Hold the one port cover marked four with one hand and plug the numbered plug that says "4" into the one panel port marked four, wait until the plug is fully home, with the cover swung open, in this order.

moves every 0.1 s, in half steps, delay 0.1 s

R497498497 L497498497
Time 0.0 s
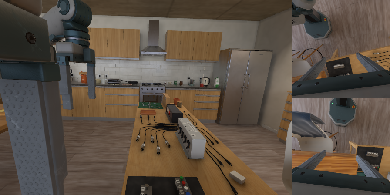C512 R481532252500600500506500600128e425504203 L448529355500600500506500600128e372496373

B502502502
B506506506
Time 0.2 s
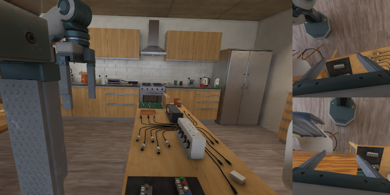C512 R481532252500600500506500600128e425504203 L447529355500600500506500600128e372496373

B512512513
B519519520
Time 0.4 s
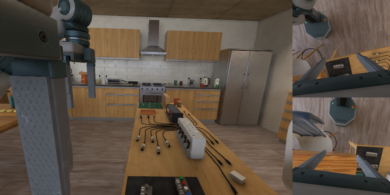C512 R483531255500600500505500600128e426504205 L447528357500600500505500600128e372496374

B525526527
B531532533
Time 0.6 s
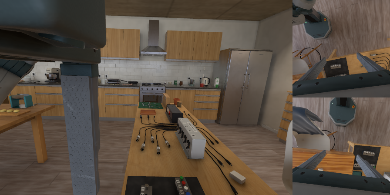C512 R487532264500600500502500600128e431505211 L448528364500600500502500600128e373496379

B535537538
R496498499 B539541543
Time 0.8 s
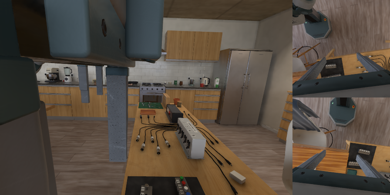C512 R493532278500600500497500600128e439505221 L450529377500600500497500600128e373496386

B543546547
B546549551
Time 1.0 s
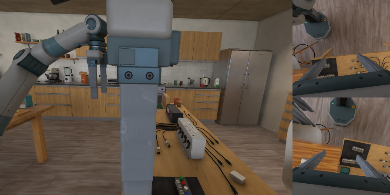C512 R500532296500600500491500600128e448505235 L450529392500600500491500600128e373496396

B548552554
B549554556
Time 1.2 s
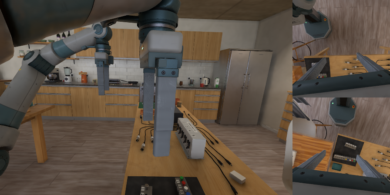C512 R506532318500600500484500599128e459504252 L450529410500600500483500599128e372496408

B551555557
B551555556
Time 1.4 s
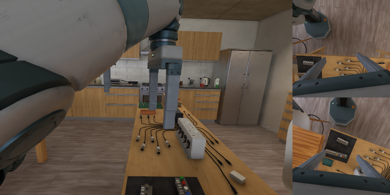C512 R511532342500600500476500597128e469504273 L447529429500600500475500597128e370496420

B550554555
B548552554
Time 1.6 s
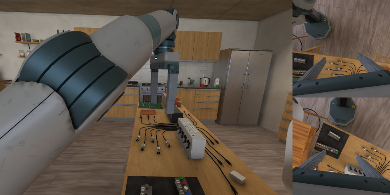C512 R514532366500600500468500595128e478504294 L443529448500600500468500595128e367496433

B546549552
B543546548
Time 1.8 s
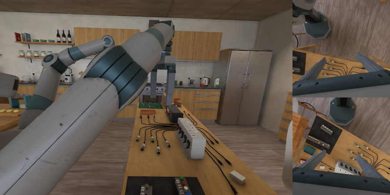C512 R515532390500600500461500592128e485504315 L438529466500600500460500592128e363496445

B539542543
B535537539
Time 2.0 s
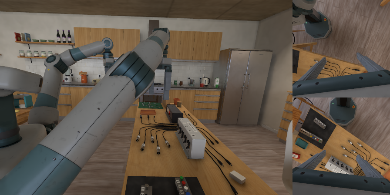C512 R514532410500600500455500589128e489504334 L432529481500600500454500589128e359496456

B530532533
B525526527
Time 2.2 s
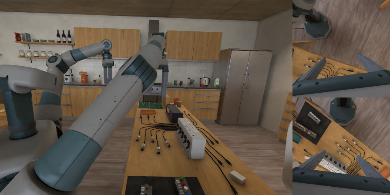C512 R512532427500600499450500586128e492504350 L427529493500600500450500586128e355496464

B519519521
B513513514
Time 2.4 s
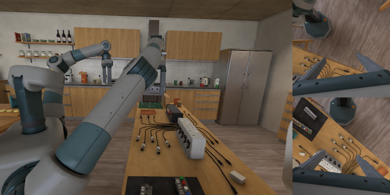C512 R511532438500600499447500585128e494504362 L423529501500600500447500585128e352496470

B507506507
hold
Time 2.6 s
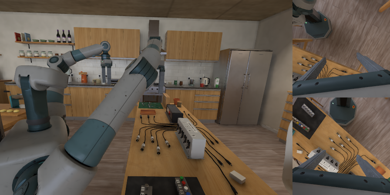C512 R510532443500600500445500584128e494504368 L421529504500600500445500584128e350496473

hold
hold
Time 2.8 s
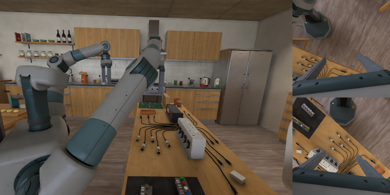C512 R510532443500600500445500584128e494504369 L421528504500600500445500583128e350496474

hold
hold
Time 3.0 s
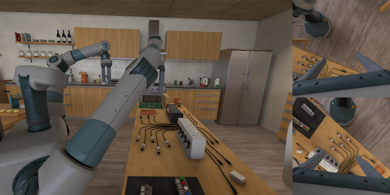C512 R510532442500600500445500584128e494504369 L421528504500600500445500583128e350496474

hold
hold
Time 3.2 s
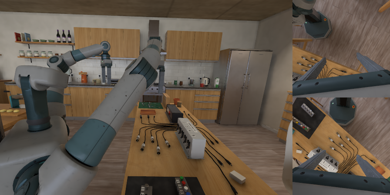C512 R510532443500600500445500584128e494504369 L421529504500600500445500583128e350496474

hold
R498496496 L500496497
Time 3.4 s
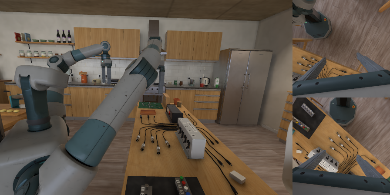C512 R510532443500600500445500584128e494504369 L421529504500600500445500583128e350496474

R499490499e498496509 L499490499e503492503
R499482499e498486509 L499480499e503484503
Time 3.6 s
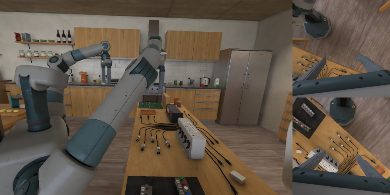C512 R510532443500600500445500584128e494504369 L421529504500600500445500583128e350496474

R498470496e500474506 L498468496e503472503
R500460494e499464504 L500458494e503462503
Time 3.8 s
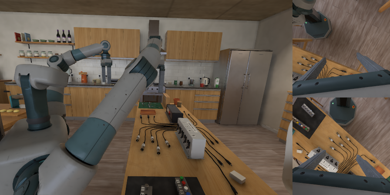C512 R510530443500600500445500584128e494504370 L421527504500600500445500583128e350495474

R500450494e498456506 L500448494e504452501
R498440496e492450512 L500440497e507446501
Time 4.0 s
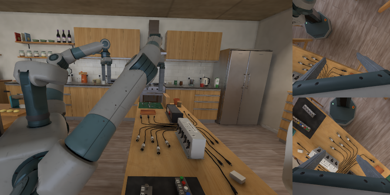C512 R510527443500600500445500584128e494501369 L421524504500600500445500583128e350493474

R498432496e483446517 L500430497e508440499
R498434496e487446515 L500434497e507442501
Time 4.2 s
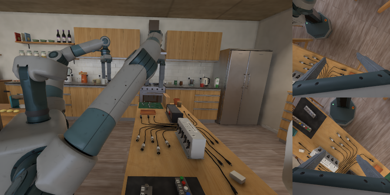C512 R510523443500600500445500584128e494497370 L421519504500600500445500583128e350488474

R500434497e487446512 L500434497e507442501
R498440496e495446509 L500438497e504442501
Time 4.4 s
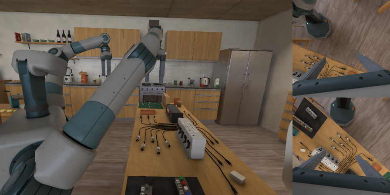C512 R510517443500600500445500584128e493492370 L421514504500600500445500584128e351484473

R500440497e495446509 L500438497e504442501
R498440496e496446507 L498440496e503442503
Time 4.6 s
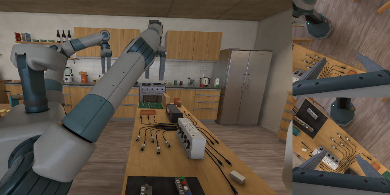C512 R510513443500600500445500584128e492488371 L421510504500600500445500584128e351479473

R498442496e500448506 L498442496e502444504
R498440496e498446506 L498440496e503444503
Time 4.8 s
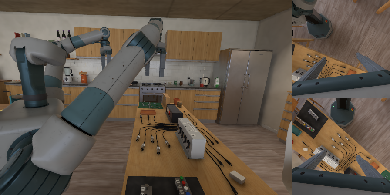C512 R510508443500600500445500584128e492483371 L421505504500600500445500583128e351475473

R498442496e500448506 L500440497e504444504
R501444496e502448507 L500442497e504444504
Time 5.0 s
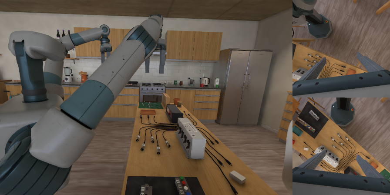C512 R510504443500600500445500584128e492479371 L421501504500600500445500583128e351470473

R498442496e496446507 L500440497e506442502
R500442494e496446507 L498440496e503444503
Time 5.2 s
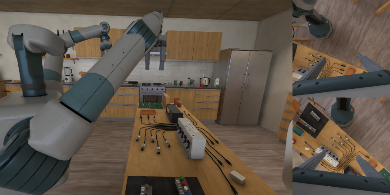C512 R510499443500600500445500584128e492474371 L421496504500600500445500583128e351466473

R498442496e496446507 L498440496e504444501
R498442496e499448507 L498442496e503444503
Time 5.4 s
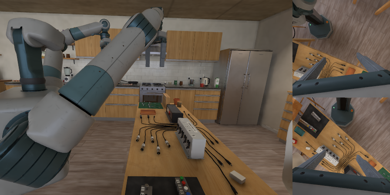C512 R510495443500600500445500584128e492470371 L421492504500600500445500583128e351462473

R498444496e503450505 L500442497e503444503
R498440496e498448509 L500440497e506442502
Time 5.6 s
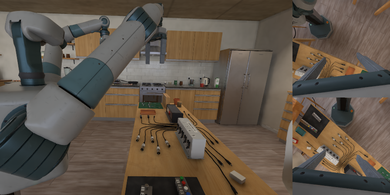C512 R510491443500600500445500584128e492466371 L421487504500600500445500583128e351457473

R500442494e499448507 L500440497e504444504
R498442496e499448507 L500442494e504444504
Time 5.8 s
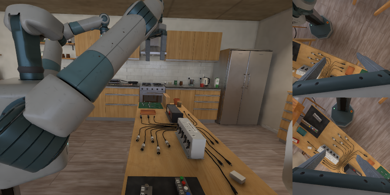C512 R510486443500600500445500584128e492461371 L421483504500600500445500583128e351453473

R498442496e498448509 L498440496e504444504
R498444496e502448507 L498442496e503444503
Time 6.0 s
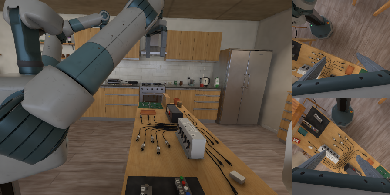C512 R510482443500600500445500584128e492457370 L421479504500600500445500583128e351448473

R500442494e499448507 L498440496e503442503
R500442494e499448507 L498440496e503442503
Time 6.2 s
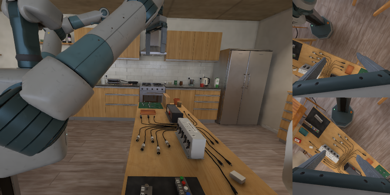C512 R510477443500600500445500584128e492452371 L421474504500600500445500583128e351444473

R500442494e498448509 L500440494e504442504
R498440496e495446509 L501438496e506442502
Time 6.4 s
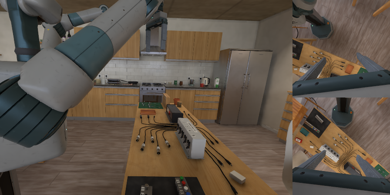C512 R510473443500600500445500584128e492448370 L421470504500600500445500583128e351440473

R498440496e495446509 L500438497e506442502
R498440496e496446507 L500440497e504442504
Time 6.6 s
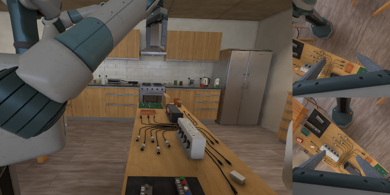C512 R510469443500600500445500584128e492444370 L421465504500600500445500583128e351435473

R498440496e499446507 L498442496e504442504
R498442496e502446507 L498442496e503442503
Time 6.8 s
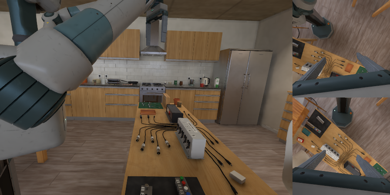C512 R510464443500600500445500584128e492439371 L421461504500600500445500583128e351430473

R500442494e503448505 L498440496e503442503
R500446494e507448504 L498444496e502444504
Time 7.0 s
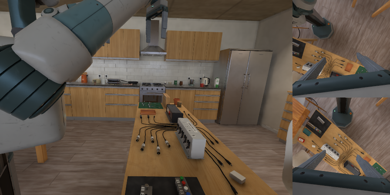C512 R510460443500600500445500584128e492434370 L421456504500600500445500583128e351426473

R498454493e511448499 L500452494e499448507
R497464495e508458499 L500462494e500458506
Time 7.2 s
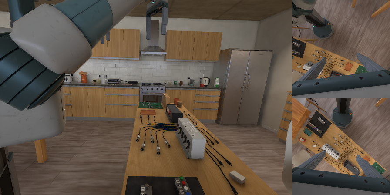C512 R510455443500600500445500584128e493430370 L421452504500600500445500583128e350421473

R498474496e506472502 L498472496e503472505
hold
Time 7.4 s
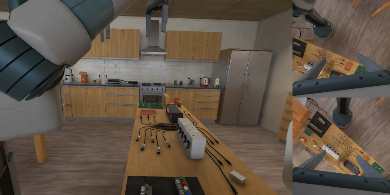C512 R510453443500600500445500584128e494426369 L421450504500600500445500583128e350418474

L500490497
hold
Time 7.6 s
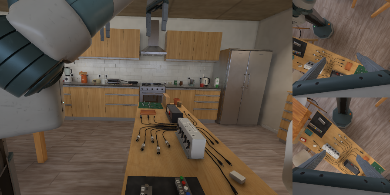C512 R510452443500600500445500584128e494424369 L421448504500600500445500583128e350416474

hold
R498496493
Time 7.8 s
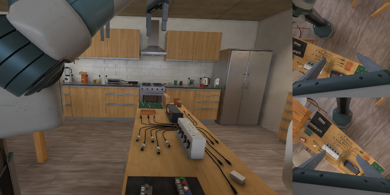C512 R510452443500600500445500584128e494424369 L421448504500600500445500583128e350416474

hold
hold
hold
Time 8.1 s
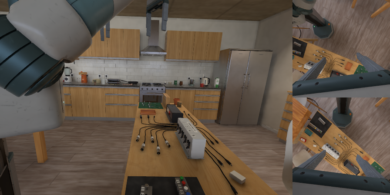C512 R510451443500600500445500584128e494424369 L421448504500600500445500583128e350416474

Le505488488
Le508476473
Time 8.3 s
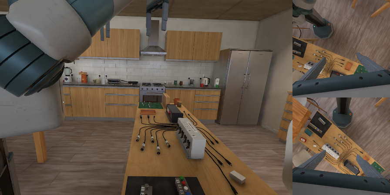C512 R510451443500600500445500584128e494424369 L421448504500600500445500583128e350416474

Le510466458
Le513464452
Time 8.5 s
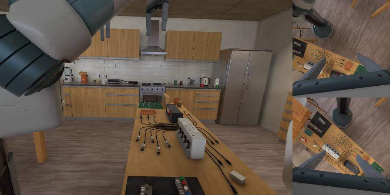C512 R510451443500600500445500584128e494424369 L421448504500600500445500584128e350414472

R500498494500500500460 L498496496500500500460e514462451
R504512490501500499460 L497512495500504497460e499486477
